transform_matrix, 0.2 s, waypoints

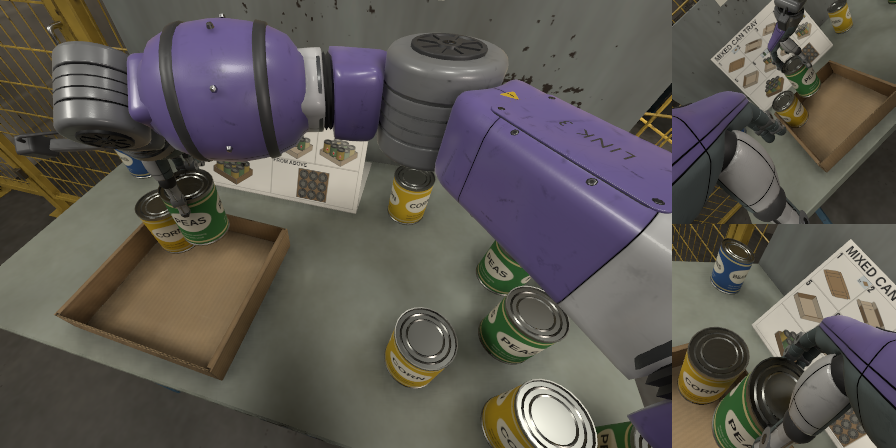R 539 131 1028, 0 0 -100, 100 -2 0, 75, tips 15 1 126, 24 90 126, 6 91 126, -10 43 56. L 334 441 1158, 0 0 -100, -71 70 0, 96, tips 15 10 124, 24 -104 125, 6 -105 126, -10 -40 66. Base. Head -14 50. Camera 144 -18 1351, 62 -16 -77, -24 -97 0
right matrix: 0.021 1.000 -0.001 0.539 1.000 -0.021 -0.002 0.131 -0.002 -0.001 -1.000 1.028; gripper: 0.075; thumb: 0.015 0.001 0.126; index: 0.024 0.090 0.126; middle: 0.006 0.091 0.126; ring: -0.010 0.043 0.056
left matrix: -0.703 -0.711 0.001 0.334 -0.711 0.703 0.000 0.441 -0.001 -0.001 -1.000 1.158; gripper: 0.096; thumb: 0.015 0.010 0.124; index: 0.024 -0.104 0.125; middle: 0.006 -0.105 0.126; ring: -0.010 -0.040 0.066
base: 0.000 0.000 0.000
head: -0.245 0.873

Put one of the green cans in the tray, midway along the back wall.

right matrix: 0.021 1.000 -0.004 0.541 1.000 -0.021 -0.002 0.131 -0.002 -0.004 -1.000 1.020; gripper: 0.059; thumb: 0.015 0.036 0.124; index: 0.022 0.070 0.125; middle: 0.007 0.072 0.123; ring: -0.010 0.042 0.056
left matrix: -0.712 -0.702 0.000 0.333 -0.702 0.712 0.002 0.441 -0.001 0.002 -1.000 1.158; index: 0.023 -0.104 0.125; middle: 0.006 -0.106 0.125; ring: -0.010 -0.040 0.065
head: -0.231 0.873
